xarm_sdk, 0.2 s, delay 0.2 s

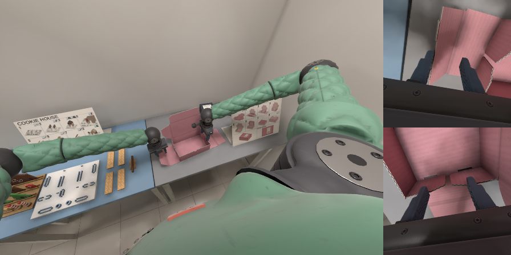R 555 -387 81, 1 0 -100, 100 -7 1, 65. L 578 -63 72, 0 -6 -100, -7 -100 6, 46. Base. Head -29 50. Camera 127 -38 829, 56 -31 -77, -49 -87 0
right.set_servo_cartesian([555.1, -386.6, 80.7, 179.3, 0.0, 86.1])
right.set_gripper_position(505)
left.set_servo_cartesian([578.0, -63.3, 72.5, 176.5, -0.1, -4.0])
left.set_gripper_position(353)
base.move(0.0, 0.0, 0.0)
head.move(-29.0, 50.1)

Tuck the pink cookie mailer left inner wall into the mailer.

right.set_servo_cartesian([554.9, -388.3, 69.1, 179.9, -0.1, 86.0])
right.set_gripper_position(527)
left.set_servo_cartesian([576.7, -88.2, 79.1, 175.7, -0.1, -4.1])
left.set_gripper_position(338)
